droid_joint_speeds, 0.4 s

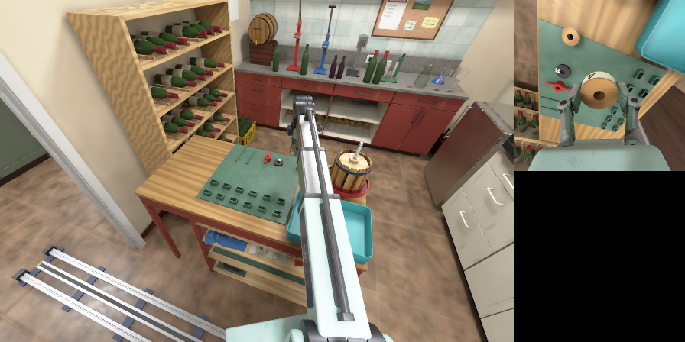R joints 11 100 150 150 0 -99 85, 787 -144 223, 1 0 -100, -99 11 -1, 56. Torso joints 623. Base. Camera 37 157 828, 72 -11 -69, -15 -99 0

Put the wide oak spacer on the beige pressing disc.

[0.34, 0.15, 0.006, 0.006, 0.00, -0.15, -0.34, 0.52, 0.000, 0.000, 0.000, 0.000]
